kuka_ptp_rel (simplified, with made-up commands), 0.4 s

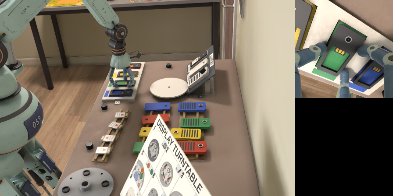R joints -41 46 102 -6 28 136, 365 335 28, -1 1 -100, 0 -100 -1, 58, tips 0 -42 147, 28 19 146, -29 19 146. Torso joints 309. Base. Camera 729 -1027 803, -16 83 -53, 99 13 -10

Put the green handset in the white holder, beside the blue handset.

PTP_REL {A1 0.01, A2 0.02, A3 -0.05, A4 0.01, A5 0.03, A6 -0.02}
GRIP(88.1)
SET_thumb({thumb_x 0.0, thumb_y -7.4, thumb_z -0.1})
SET_index({index_x 18.7, index_y 9.0, index_z 0.8})
SET_middle({middle_x -11.8, middle_y 6.0, middle_z 1.1})
